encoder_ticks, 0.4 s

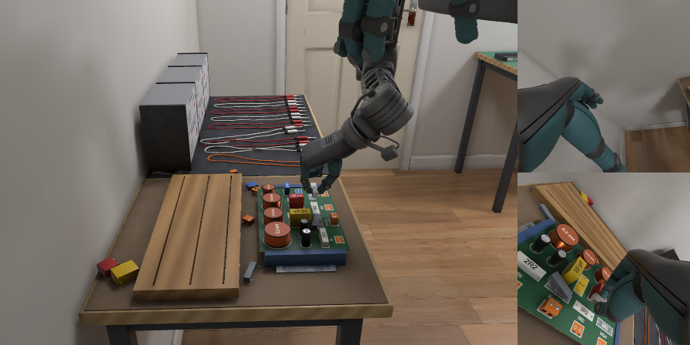R joints -17 23 -50 122 -42 -98 70, 264 -153 79, -7 -27 -96, 90 -43 6, 0, tips 15 36 124, 16 58 125, 6 44 64, -10 42 56. L joints 49 60 -30 135 58 -100 53, 449 243 459, 0 0 -100, -100 0 0, 96, tips 15 12 123, 21 -106 124, 4 -106 125, -13 -107 122. Torso joints 483. Base. Camera 702 497 514, -38 -81 -45, -90 43 -1
1851,2308,1479,3434,1565,934,2839,0,15,36,124,16,58,125,6,44,64,-10,42,56,2604,2730,1711,3588,2713,906,2655,96,15,12,123,21,-106,124,4,-106,125,-13,-107,122,483,0,0,2048

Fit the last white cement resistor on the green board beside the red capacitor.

1848,2301,1475,3405,1561,953,2858,0,17,48,120,18,45,121,6,44,64,-10,42,56,2603,2731,1712,3588,2713,906,2655,96,15,12,123,21,-106,124,4,-106,125,-13,-107,122,483,0,0,2048
